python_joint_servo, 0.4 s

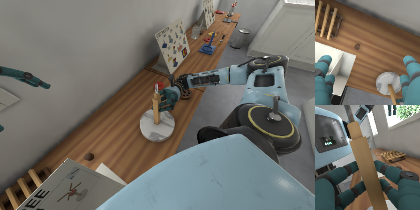R joints 86 78 -119 105 1 83 164, 322 -189 186, -29 95 10, 91 31 -29, 18, tips 18 -18 130, 19 16 131, -19 26 133, -19 -7 126. L joints 135 38 -110 95 -55 97 8, 441 160 343, 0 0 -100, 71 -71 0, 112, tips 19 66 131, 19 -66 131, -19 -66 131, -19 66 131. Torso joints 633. Base. Camera 113 -42 553, 48 -33 -81, -56 -83 0
right.servo_j([1.493, 1.365, -2.076, 1.824, 0.015, 1.441, 2.854])
right.gripper.move(0.018)
right.move_thumb(0.018, -0.018, 0.130)
right.move_index(0.019, 0.016, 0.131)
right.move_middle(-0.019, 0.026, 0.133)
right.move_ring(-0.019, -0.007, 0.126)
left.servo_j([2.365, 0.669, -1.915, 1.659, -0.956, 1.700, 0.135])
left.gripper.move(0.112)
left.move_thumb(0.019, 0.066, 0.131)
left.move_index(0.019, -0.066, 0.131)
left.move_middle(-0.019, -0.066, 0.131)
left.move_ring(-0.019, 0.066, 0.131)
torso.move(0.633)
base.move(0.000, 0.000, 0.000)

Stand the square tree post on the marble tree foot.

right.servo_j([1.469, 1.346, -2.083, 1.804, 0.016, 1.441, 2.824])
right.gripper.move(0.003)
right.move_thumb(0.018, 0.010, 0.117)
right.move_index(0.021, -0.026, 0.100)
right.move_middle(-0.017, -0.024, 0.102)
right.move_ring(-0.017, 0.026, 0.097)
